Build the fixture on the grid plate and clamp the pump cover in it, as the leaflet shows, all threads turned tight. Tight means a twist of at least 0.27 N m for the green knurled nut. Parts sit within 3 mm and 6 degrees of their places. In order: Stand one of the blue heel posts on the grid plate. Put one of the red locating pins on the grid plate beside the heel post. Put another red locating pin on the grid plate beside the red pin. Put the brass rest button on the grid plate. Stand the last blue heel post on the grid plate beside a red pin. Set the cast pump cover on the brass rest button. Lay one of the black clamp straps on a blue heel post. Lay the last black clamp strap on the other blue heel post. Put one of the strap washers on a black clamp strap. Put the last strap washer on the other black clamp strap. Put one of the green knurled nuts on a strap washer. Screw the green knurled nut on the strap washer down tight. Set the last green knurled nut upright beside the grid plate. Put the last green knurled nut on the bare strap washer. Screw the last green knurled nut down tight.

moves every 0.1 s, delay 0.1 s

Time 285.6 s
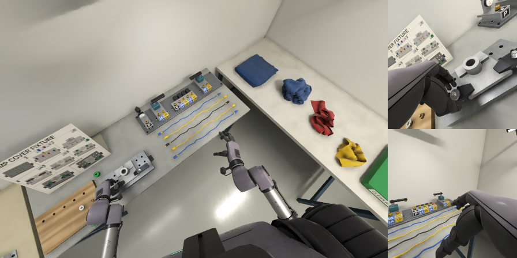C568 R534670294453575545533467589096t515488623i526605624m505606625r484606622l460602603e600635185 L384710240498600502561503421037t515480625i523428626m505428626r489460560l473461554e429637148

Lr500500504l500501504
hold
hold
L497490498500499500500t500501501m500499500l500500501
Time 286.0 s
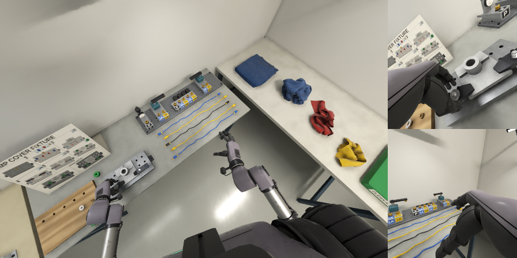C568 R534670294453575545533467589096t515488623i526605624m505606625r484606622l460602603e600635185 L384710240498600502561503421037t515479624i523427626m505427626r489460565l473462558e429637148

L491481494500496500500
L476486485500490500500t500501500
L464497477500484500500
L457503472500481500500
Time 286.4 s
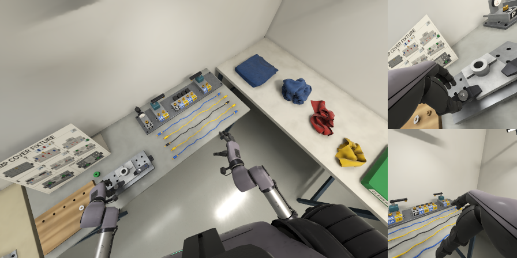C568 R534670294452575545533467589096t515488623i526605624m505606625r484606622l460602603e600635186 L379705237498600502566503425039t515480625i523427626m505426626r489460566l473462559e422632144

L456504472500481500500
L457504473500481500500
L457503473500480500500
L457503472499480501500
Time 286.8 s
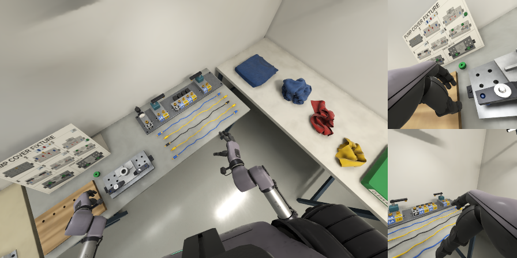C568 R534670294452575545533467589096t515488623i526605624m505606625r484606622l460602603e601635186 L361707225498600502585503447039t515480624i523427626m505426626r489460566l473462559e411624143

L457503472499481501500
L458503473500481500500
L460504474500482500500
L471510481500487501500
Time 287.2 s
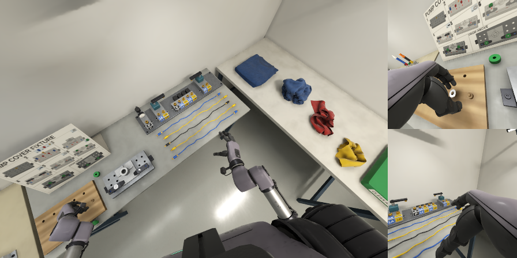C568 R534670294452575545533467589096t515488623i526605624m505606625r484606622l460602603e600635186 L345708215498600501595503470039t515480624i523427626m505426626r489460566l473462559e404619145

L484515490499492501500
L495512496
hold
hold
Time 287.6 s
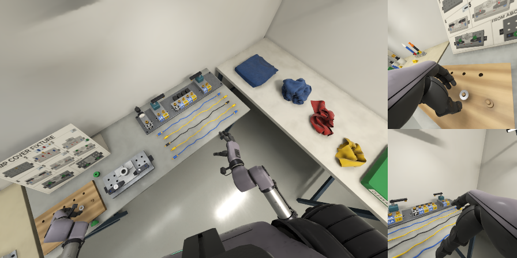C568 R534670294453575545533467589096t515488623i526605624m505606625r484606622l460602603e600635185 L334713208497600500599503487039t515480624i523427626m505426626r489460566l473462559e404623150

hold
L501501501
hold
hold
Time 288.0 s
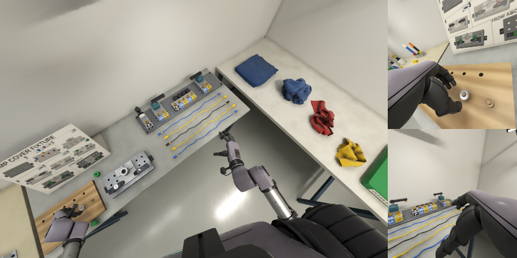C568 R534670294453575545533467589096t515488623i526605624m505606625r484606622l460602603e600635185 L334713208497600500599503486039t515480624i523427626m505426626r489460566l473462559e405623150

hold
L501508504
L501517508t500498500i500504500m500502500
L502520509501500500500t500495500i499507500m500506500
L501517506
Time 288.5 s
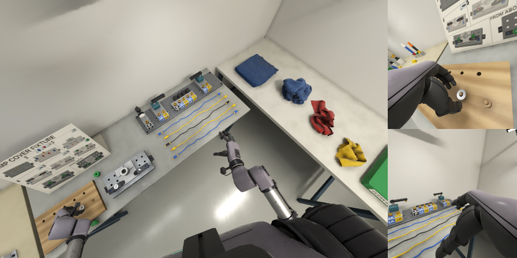C569 R534667294452575545532467589096t515488623i526605624m505606625r484606622l460602603e602633186 L335714208497600500599503487038t515480624i523427626m505427626r489460566l473462559e409625152

L500510503t500495500i499507500m500506500
Lt500496500i499507499m500506499
L500500500t500496500i499507499m500506499
Lt500496500i499507500m500505500
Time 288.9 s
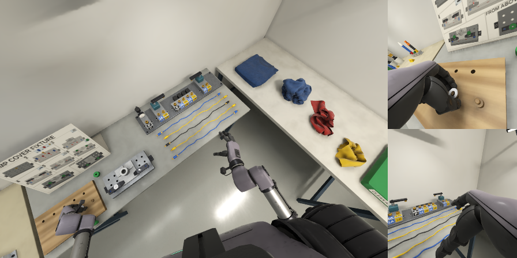C568 R534670294453575545533467589096t515488623i526605624m505606625r484606622l460602603e600635185 L334721212497600501599503486024t515474624i522436626m505434625r489460566l473462559e410632157

Lt500498500i500502500m500501500
Lt500493498i500504498m500502499r500499499l500500499
Lt501487496i500506497m500505497r500500497l500500497
Lt501486496i499508497m500506497
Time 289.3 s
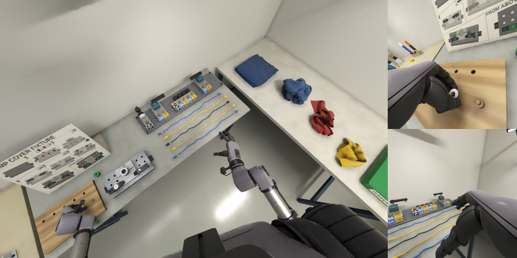C568 R534670294452575545533467589096t515488623i526605624m505606625r484606622l460602603e600635185 L334721212497600501599503486021t515473625i522438626m505436626r489460565l473462559e410632157

Lt501486496i499509497m500507497r500500497
Lt501491498i499507498m500505498r500500497l500500498
L500494500m500505499l500500498
L500482500r500500497l500500498
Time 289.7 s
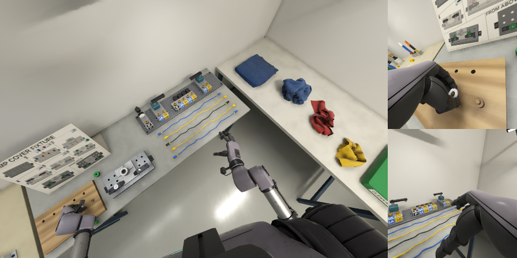C568 R534670294453575545533467589096t515488623i526605624m505606625r484606622l460602603e600635185 L334721211497600501599503486019t515472624i522438625m505437625r489460562l473462556e410632157

L506472503500501500500r500499497l500500498
L516467510500504499500
L529472519500508499500t501490498m500505498r500499498l500499498
L538484525500511500500t501488497i499507498r500499498l500499498
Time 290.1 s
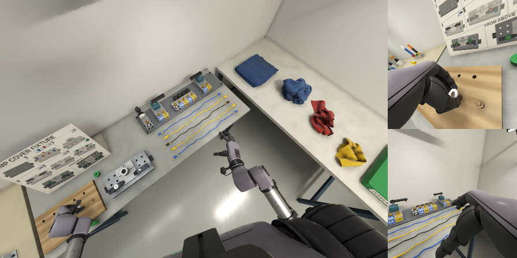C569 R534667294452575545532467589096t515488623i526605624m505606625r484606622l460602603e602633186 L338708212497600501599503485020t515472624i522438625m505437625r488459558l473462554e407622149

L544492528500512500500t501486497i499508498m500506498
L546495530500513499500t501488497i499507498m500505498r500499499l500499499
L545495530500513499500t501489497i499506498r500499499l500499499
L545494530501512500500t501488497i499507498
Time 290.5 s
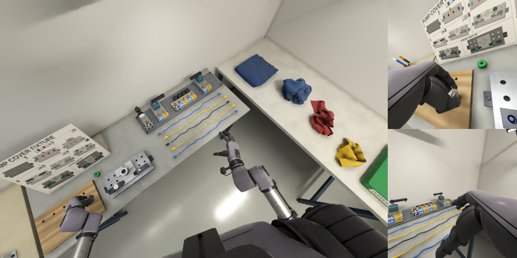C568 R534670294453575545533467589096t515488623i526605624m505606625r484606622l460602603e600635185 L353706223497600501595503470019t515472624i522439626m505437625r488458556l473461552e410626146

L544495528501512500500t501490497i500506498m500504498l500499499
L544495528500513500500
L545494530500513499500
L545494529500512499500t501490498
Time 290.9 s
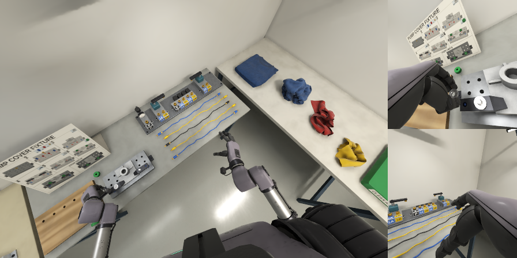C568 R534670294453575546533467589096t515488623i526605624m505606625r484606622l460602603e600635185 L374703237497600502587504450020t515472624i522439625m505437625r488457555l472460551e424636149

L544494529500512500500
L545495529500513500500
L544495529500512499500
L545494530501512499500
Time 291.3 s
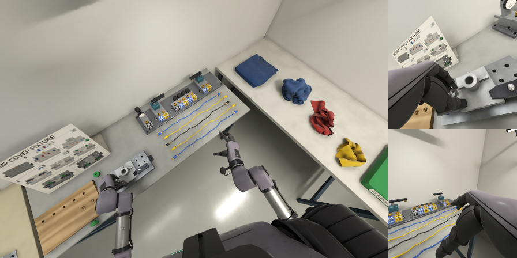C568 R534670294453575546533467589096t515488623i526605624m505606625r484606622l460602603e600635185 L394700249497600502576503435020t515473624i522439625m505437625r488457555l472460551e443646157

L544498529501512500500
L540504525500512500500
L530512519500509500500
L515519510
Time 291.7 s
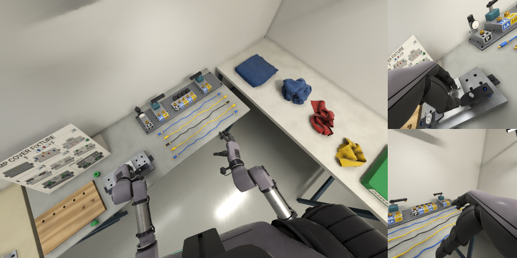C568 R534670294453575546533467589096t515488623i526605624m505606625r484606622l460602603e600635185 L412700261498600503564503423020t515473624i522439625m505437625r488457555l472460551e465650168

L504518502500501499500
L500510500
hold
hold
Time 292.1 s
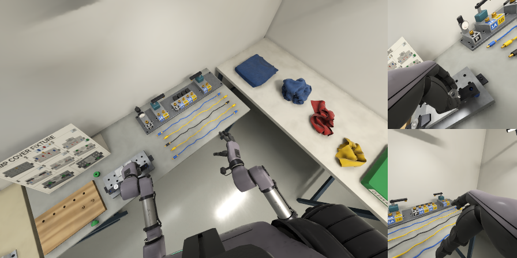C568 R534670294453575545533467589096t515488623i526605624m505606625r484606622l460602603e600635185 L417706264499600503561503421020t515473624i522439625m505437625r488457555l472460551e468651171

hold
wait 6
L500501501
L500503502
L500504501
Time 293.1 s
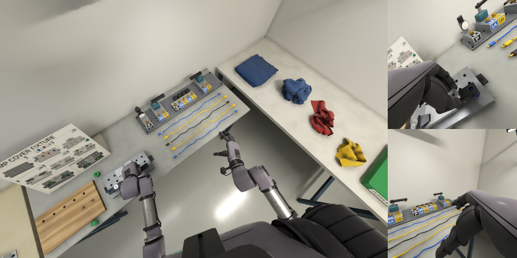C568 R534670294453575545533467589096t515488623i526605624m505606625r484606622l460602603e600635185 L416707264499600503561503421020t515473624i522439625m505437625r488457555l472460551e468651171

L500506500
L500507499t502489498
L500507500
hold
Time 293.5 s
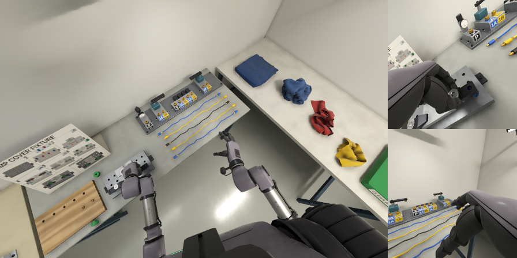C568 R534670294453575545533467589096t515488623i526605624m505606625r484606622l460602603e600635185 L416709264499600503561503421020t515473624i522439625m505437625r488457555l472460551e467651172

hold
L500500500
hold
Lt501492498i500504499m500503499
L500501500t500497500i500501500m500501500
L500502500t500501500i500499500m500499500
hold
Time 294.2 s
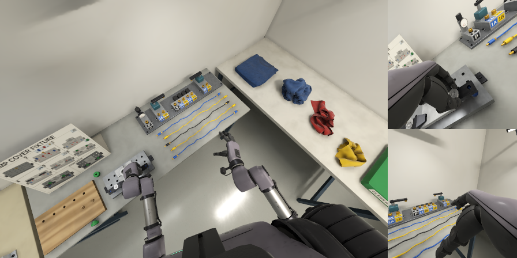C568 R534670294453575545533467589096t515488623i526605624m505606625r484606622l460602603e600635185 L416710264499600503561503421020t516473625i522438626m505437625r488457555l472460551e467651172

Lt500501500i500499500m500499500
Li500499500m500499500
Lt500503500i500497500m500497500
Lt500505500i501492500m500493500r500501503l500501502
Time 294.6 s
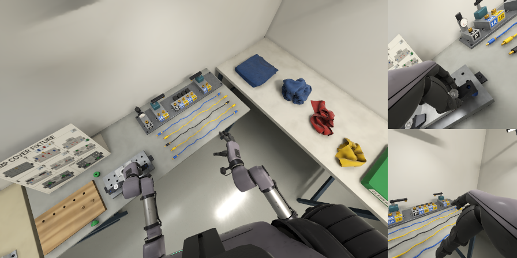C568 R534670294453575545533467589096t515488623i526605624m505606625r484606622l460602603e600635185 L416710264499600503561503421024t515475625i522437626m505435625r488457555l472460551e467651172

Li501491500m500493500r500502506l501502505
Lt500503499r500503507l501502506
Lr500502506l501502506
Lm500499500r500500505l500501504
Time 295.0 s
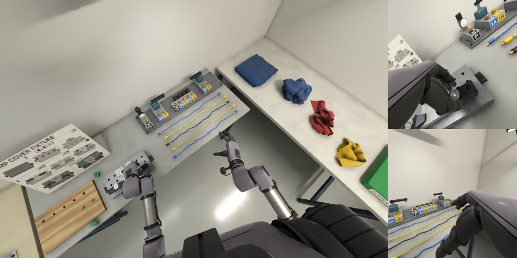C568 R534670294453575545533467589096t515488623i526605624m505606625r484606622l460602603e600635185 L416710264499600503561503421036t515479625i523428626m505428625r489460561l473462555e467651172

hold
Ll500500501
Lr500500501l500500501
hold
hold
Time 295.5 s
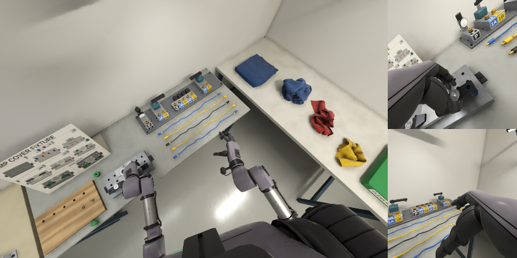C568 R534670294453575545533467589096t515488623i526605624m505606625r484606622l460602603e600635185 L416710264499600503561503421037t515480624i523427626m505427625r489460566l473463559e467651172

L500488500
L498476499t500502500i500498500m500498500
L485472498500496500500t500505500i501494500m500494500
L469476496500491500500t500506500m500494500
L456487495500487500500
